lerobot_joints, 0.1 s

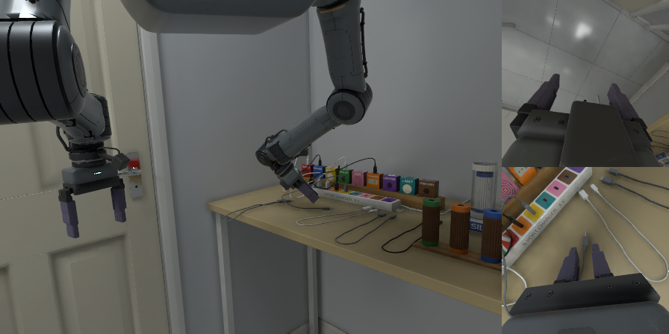R joints 12 25 -35 68 14 -100 -53, 380 -416 48, -31 -61 -73, -89 45 0, 27. L joints -48 5 -7 134 15 -85 23, 160 241 143, 0 0 -100, 50 -87 0, 94. Torso joints 669. Base. Camera -629 213 375, 91 -37 -18, -39 -92 -6
{"right_j1.pos": 12.3, "right_j2.pos": 25.1, "right_j3.pos": -35.5, "right_j4.pos": 67.7, "right_j5.pos": 13.8, "right_j6.pos": -100.0, "right_j7.pos": -52.6, "right_grip.pos": 28, "left_j1.pos": -48.5, "left_j2.pos": 5.1, "left_j3.pos": -6.5, "left_j4.pos": 133.6, "left_j5.pos": 15.4, "left_j6.pos": -84.9, "left_j7.pos": 22.8, "left_grip.pos": 100, "t1.pos": 669.3, "forward.pos": 0.0, "left.pos": 0.0, "turn_left.pos": 0.0}

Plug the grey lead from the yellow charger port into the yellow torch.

{"right_j1.pos": 12.6, "right_j2.pos": 25.2, "right_j3.pos": -36.1, "right_j4.pos": 66.5, "right_j5.pos": 13.7, "right_j6.pos": -99.8, "right_j7.pos": -52.3, "right_grip.pos": 28, "left_j1.pos": -48.5, "left_j2.pos": 5.1, "left_j3.pos": -6.5, "left_j4.pos": 133.6, "left_j5.pos": 15.4, "left_j6.pos": -84.9, "left_j7.pos": 22.7, "left_grip.pos": 100, "t1.pos": 669.2, "forward.pos": 0.2, "left.pos": 0.1, "turn_left.pos": 0.0}
